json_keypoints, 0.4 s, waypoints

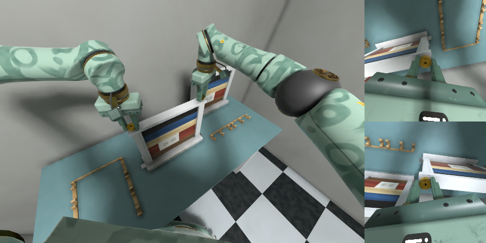R 592 -23 303, 0 0 -100, -86 50 0, 27. L 391 218 302, 0 0 -100, -24 97 0, 27. Base. Camera 141 9 624, 67 8 -74, 12 -99 0
{"right": {"points": [592.0, -22.6, 422.7, 612.3, -34.6, 302.7, 571.5, -10.9, 302.7]}, "left": {"points": [390.5, 217.7, 422.2, 385.2, 240.6, 302.2, 396.4, 194.7, 302.2]}, "base": [0.0, 0.0, 0.000]}

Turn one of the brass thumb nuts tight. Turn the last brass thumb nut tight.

{"right": {"points": [592.6, -22.6, 423.3, 605.9, -37.2, 303.3, 578.8, -8.2, 303.3]}, "left": {"points": [391.0, 217.9, 422.7, 392.4, 238.4, 302.7, 390.1, 197.2, 302.8]}, "base": [0.0, 0.1, 0.000]}
